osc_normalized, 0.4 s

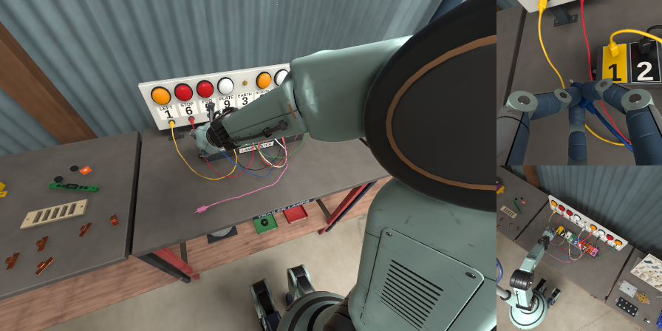R 541 195 152, 69 29 -66, -30 -71 -63, 5, tips 0 -6 142, 12 4 144, -12 4 144. Base. Head -18 50. Camera 54 186 567, 61 -20 -76, -31 -95 0

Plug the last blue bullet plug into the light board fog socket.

[0.452, -0.204, 0.043, -0.256, -0.223, -0.594, 0.82, 0.000, 0.000, 0.000, 0.000, 0.000, 0.000, 0.008, 0.006, -0.002, 0.000, 0.000, 0.000, 0.000, 0.000]
